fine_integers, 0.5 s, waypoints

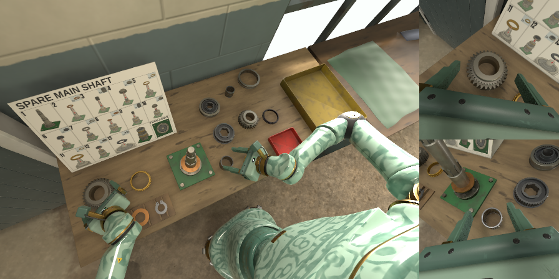R 449 -28 93, 64 36 -68, 50 -87 1, 68. L 581 417 78, 71 26 -65, 34 -94 0, 110. Base. Camera 369 205 783, 25 -28 -93, -56 -82 10
44939,-2835,9256,-26160,-7042,-11450,6836,58083,41690,7825,-26868,-4785,-12393,10980,0,0,0

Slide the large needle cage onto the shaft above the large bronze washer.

45174,-2458,3332,-26110,-7145,-11423,6836,58035,41692,7799,-26863,-4781,-12390,10980,-4,-26,1
